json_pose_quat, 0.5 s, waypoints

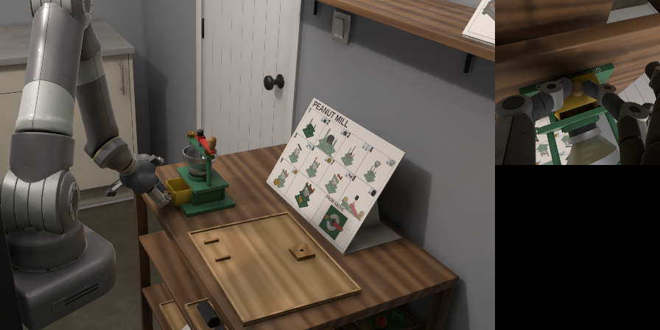R 547 257 47, 67 5 -74, 32 88 35, 10, tips 0 -18 175, 30 95 176, 0 15 177, -30 106 172. Camera -350 -863 855, 67 60 -45, 68 -73 4
{"arm": {"position": [0.547, 0.257, 0.047], "rotation": [0.341, 0.218, 0.907, 0.112], "gripper": 0.010, "thumb": [0.000, -0.018, 0.175], "index": [0.030, 0.095, 0.176], "middle": [0.000, 0.015, 0.177], "ring": [-0.030, 0.106, 0.172]}}

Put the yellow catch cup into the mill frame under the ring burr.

{"arm": {"position": [0.582, 0.244, 0.047], "rotation": [0.342, 0.218, 0.907, 0.112], "gripper": 0.000, "thumb": [0.000, 0.004, 0.165], "index": [0.030, 0.094, 0.176], "middle": [0.000, -0.020, 0.158], "ring": [-0.030, 0.108, 0.170]}}
